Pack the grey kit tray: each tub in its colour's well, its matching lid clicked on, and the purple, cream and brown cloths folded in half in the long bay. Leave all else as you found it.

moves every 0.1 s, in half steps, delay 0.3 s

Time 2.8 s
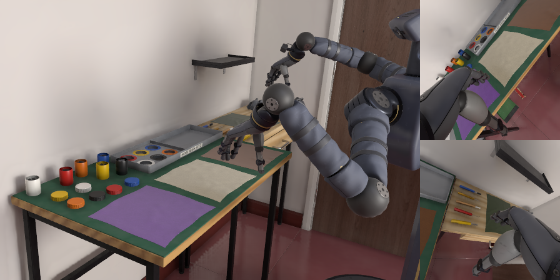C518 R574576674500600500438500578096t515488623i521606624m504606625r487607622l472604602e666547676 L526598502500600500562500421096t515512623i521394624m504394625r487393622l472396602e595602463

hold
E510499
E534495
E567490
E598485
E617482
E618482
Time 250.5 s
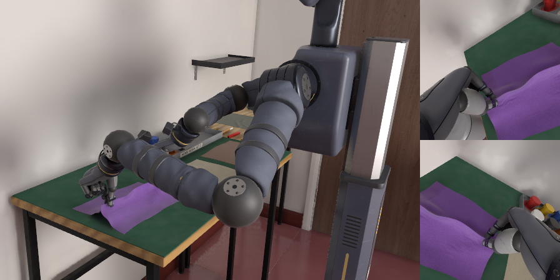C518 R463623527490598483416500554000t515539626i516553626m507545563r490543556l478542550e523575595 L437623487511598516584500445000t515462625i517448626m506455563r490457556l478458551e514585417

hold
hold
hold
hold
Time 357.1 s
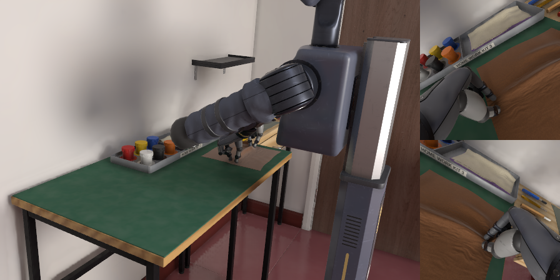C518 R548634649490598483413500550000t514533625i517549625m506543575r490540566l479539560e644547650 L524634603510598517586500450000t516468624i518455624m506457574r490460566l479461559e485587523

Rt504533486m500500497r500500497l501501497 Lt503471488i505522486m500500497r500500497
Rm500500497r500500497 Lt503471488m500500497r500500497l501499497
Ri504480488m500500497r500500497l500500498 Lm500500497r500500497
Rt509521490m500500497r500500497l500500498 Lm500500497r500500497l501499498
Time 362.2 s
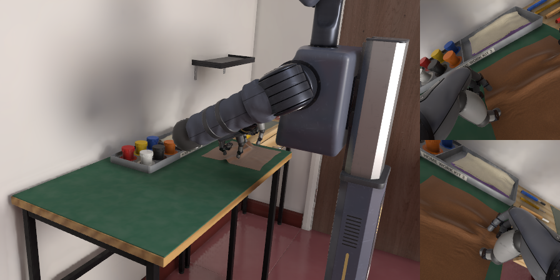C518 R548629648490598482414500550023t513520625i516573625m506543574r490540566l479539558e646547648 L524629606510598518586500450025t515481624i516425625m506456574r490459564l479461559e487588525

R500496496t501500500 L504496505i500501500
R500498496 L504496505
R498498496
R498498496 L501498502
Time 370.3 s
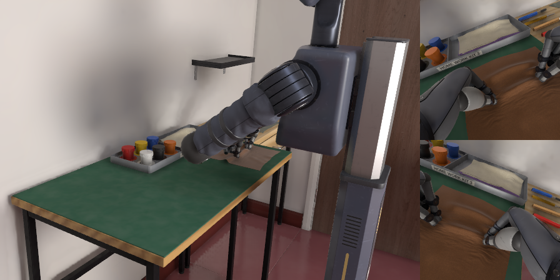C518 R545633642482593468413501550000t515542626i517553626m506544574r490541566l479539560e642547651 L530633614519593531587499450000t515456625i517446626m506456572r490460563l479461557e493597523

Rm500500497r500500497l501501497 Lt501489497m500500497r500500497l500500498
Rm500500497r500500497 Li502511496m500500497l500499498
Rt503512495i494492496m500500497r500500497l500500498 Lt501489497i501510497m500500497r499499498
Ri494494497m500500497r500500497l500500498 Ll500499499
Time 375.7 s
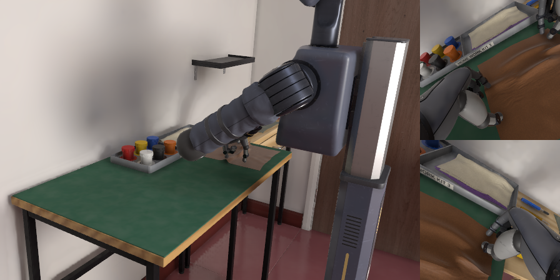C518 R532633658490598483414500550005t515533624i515562626m506544574r490541566l479539559e629548658 L528631601510598517587499450038t515490624i515416625m506456574r490460566l479461560e490594521

R493506503
R488504507
R484502509
R482502510
R482502510i500502500
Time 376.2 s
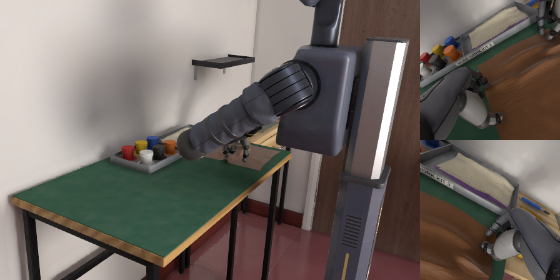C518 R531634658490598483414500550004t515532624i516560625m506544574r490541566l479539559e627548658 L528631601510598517587499450038t515490624i515416625m506456574r490460566l479461560e490594521

R485502511e483496507
R487502510t500503500e485492506
R490502506
Rt500504499
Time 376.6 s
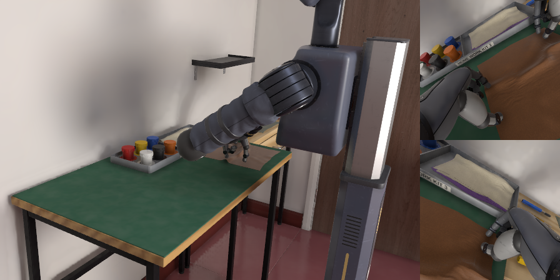C518 R528634660490598483414500550006t515530625i516560625m506544574r490541566l479539559e625549659 L528631601510598517587499450038t515490624i515416625m506456574r490460566l479461560e490594521

Ri499500500
Rt501505499
Rt500505499
hold
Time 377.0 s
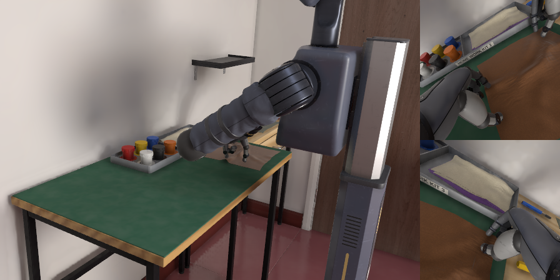C518 R526634661490598483414500550007t515530625i516562625m506544574r490541566l479539559e623548660 L528631601510598517587499450038t515490624i515416625m506456574r490460566l479461560e490594521

hold
R501496502
R501490502t500502499
R500486500t500499500
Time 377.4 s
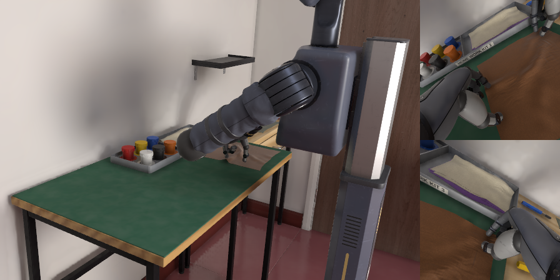C518 R526634661490598483414500550004t515533624i515561625m506544574r490541566l479539559e622548660 L528631601510598517587499450038t515490624i515416625m506456574r490460566l479461560e490594521

R501486497t500497500
Rt500497501
hold
hold
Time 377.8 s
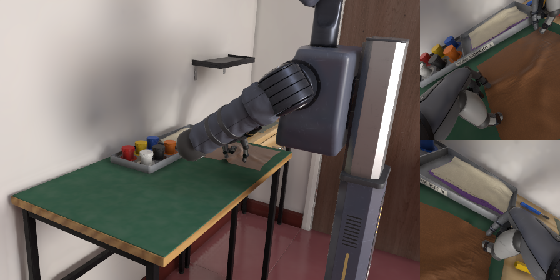C518 R526632661490598483414500550003t515535624i515561625m506544574r490541566l479539559e623547660 L528631601511598517587499450038t515490624i515416625m506456574r490460566l479461560e490594521

hold
R506498498t500495500i500505500 Lt500495500i500505500
R511496495t500487500i500514500 Lt500492500i500507500l500500499
R518494490t500484500i500516500 L497500499t500497500i500503500
R523492488 Lt500493499i500508499
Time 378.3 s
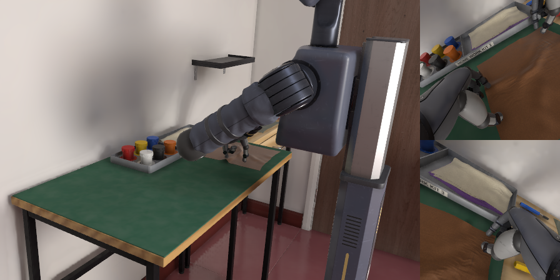C518 R527631661490598483414500550007t515531625i515562625m506544574r490541566l479539559e624547659 L528631601511598517587499450036t515489624i515418625m506456574r490460566l479461560e490594521

R530494483 L498500501t500501500i500500501
R535496481499500498500 Li500499500l500500501
R537498480 L498500501
R537500480 L496500502i500499500
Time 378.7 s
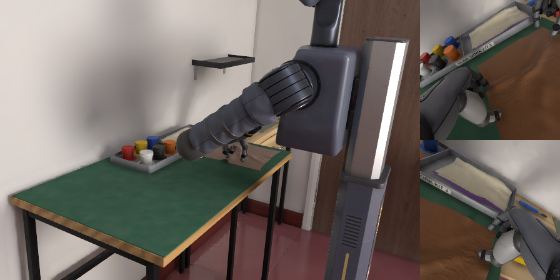C518 R531630659490598483414500550029t515516625i515578625m506544574r490541566l479539559e628547658 L528631601511598517587499450026t515482624i515425625m506456574r490460566l478461559e490594521

R537500480
R537500480 L498502501
R537502480 L498502501
R536504478 L496500502
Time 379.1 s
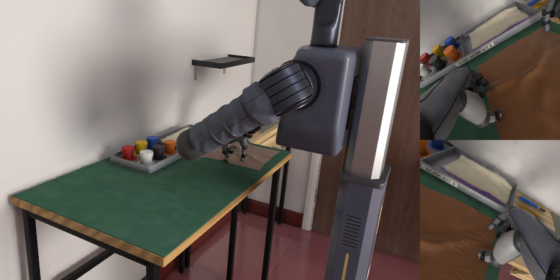C518 R539629654491598483414501550030t515515625i515578625m506544574r490541566l479539559e636547655 L527631601511598517587499450030t515485624i515422625m506456574r490460566l478461560e490594521

R530508483 L496500502
R523512488
R514514492
R507512495
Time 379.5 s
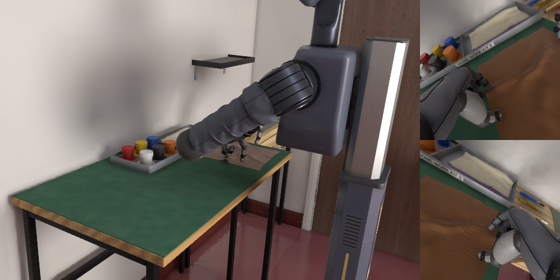C518 R547630650491598483414501550030t515515625i515578625m506544574r490541566l479539559e645547649 L526631602511598517587499450030t515485624i515422626m506456574r490460566l478461560e490594521

R502510499
R500510500
R500508500
R499504498
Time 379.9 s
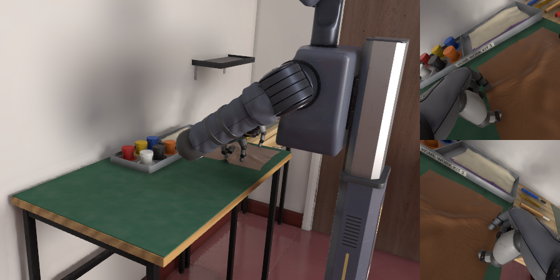C518 R549633649491598483414501550030t515515625i515578625m506544574r490541566l479539559e646547649 L526631602511598517587499450030t515485624i515422626m506456574r490460566l478461560e490594521

hold
L498500501
hold
hold
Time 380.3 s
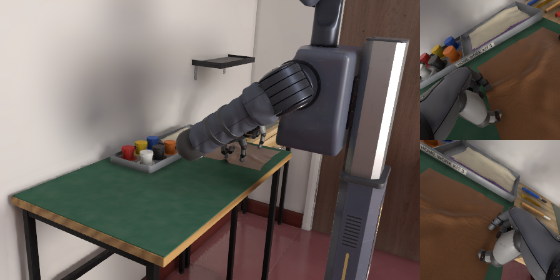C518 R549634649491598483414501550030t515515625i515578625m506544574r490541566l479539559e645547649 L526631602510598517587499450030t515485624i515422626m506456574r490460566l478461560e490594521

Rt502508500
Rt502516500
Rt502515500
hold
hold
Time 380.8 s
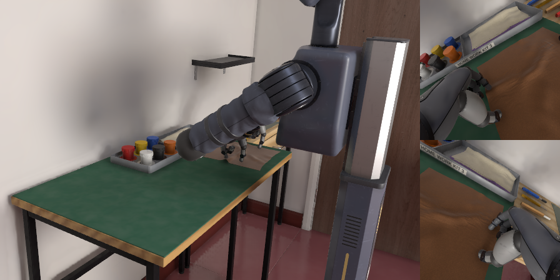C518 R550634649491598483414501550028t515517625i515578625m506544574r490541566l479539559e645547649 L526631602510598517587499450030t515485624i515422626m506456574r490460566l478461560e490594521

hold
hold
hold
hold
